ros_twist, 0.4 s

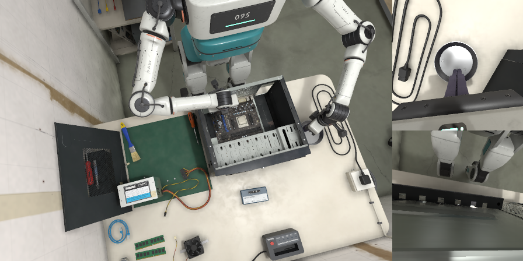R 290 -61 738, -17 12 -98, 0 99 12, 7. L 486 311 719, 0 0 -100, 51 -86 0, 1. Base. Camera 609 -259 1802, -22 5 -97, 24 97 -1

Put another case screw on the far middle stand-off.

right_twist: {linear: {x: 0.029, y: -0.011, z: 0.070}, angular: {x: -0.01, y: 0.00, z: 0.02}}
right_gripper: {position: 0.010}
left_twist: {linear: {x: -0.002, y: 0.000, z: 0.110}, angular: {x: 0.00, y: 0.00, z: 0.00}}
left_gripper: {position: 0.000}
cmd_vel: {linear: {x: 0.000, y: 0.000}, angular: {z: 0.000}}
